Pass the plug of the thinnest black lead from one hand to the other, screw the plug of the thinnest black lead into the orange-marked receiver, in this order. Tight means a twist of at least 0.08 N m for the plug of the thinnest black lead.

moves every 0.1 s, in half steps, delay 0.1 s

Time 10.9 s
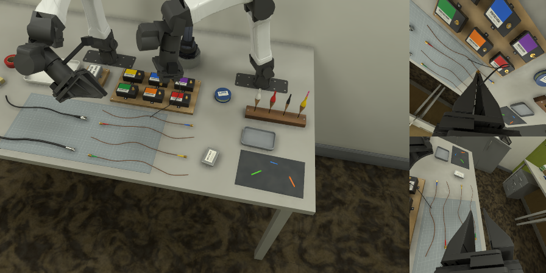C555 R435684407571554455486449415024 L470704449488598486590517539003

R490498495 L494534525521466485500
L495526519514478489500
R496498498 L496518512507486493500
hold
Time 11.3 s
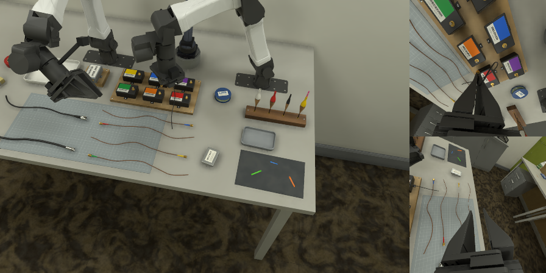C555 R433683406570554453484448416024 L470711453499600498579502561003

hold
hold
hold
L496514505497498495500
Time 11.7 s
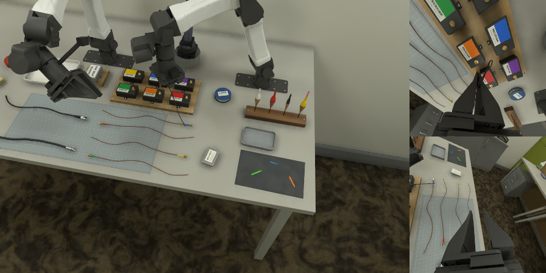C555 R432683406570554453484448416024 L470711454501600499577500564003

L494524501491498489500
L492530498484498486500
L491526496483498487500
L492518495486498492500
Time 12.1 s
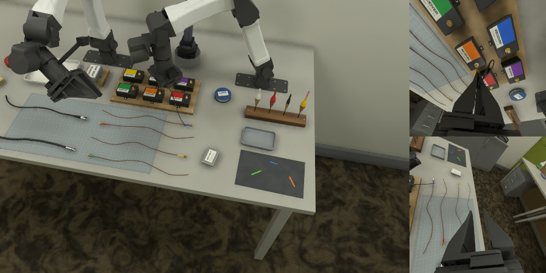C555 R432683406570554453484448416024 L469716454507599492576500564003

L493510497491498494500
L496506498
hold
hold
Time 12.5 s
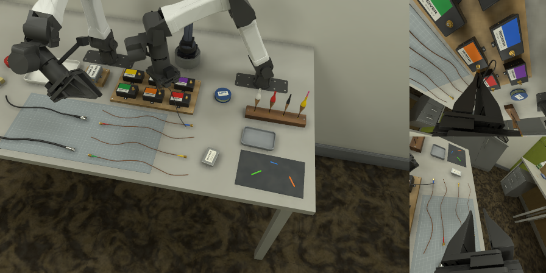C555 R432683406570554453484448416024 L468717453509599487576501565003

L501508497
L502510496498500497500
L502512496
L502514496
hold
hold
L501512497
L496512498500500500500
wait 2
L501512497501500497500
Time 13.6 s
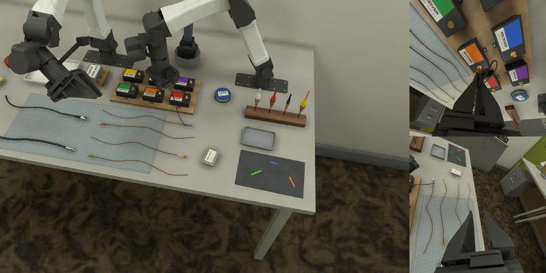C555 R432683406570554453484448416024 L467717453509599487576502565003

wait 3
L503504498
L506502499498500497500
L508502497
hold
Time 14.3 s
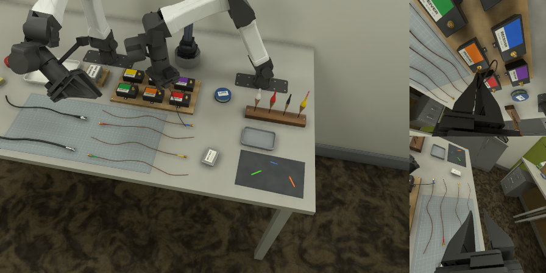C555 R432683406570554453484448416024 L468717453510599487576502565003

L507502500501500497500
L507502500
hold
hold
L504500502502500499500
L505500504503500498500
L505502504
hold
L504500502
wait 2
L506502501
L504502500499500498500
L506502501
L508502497
hold
L506500501
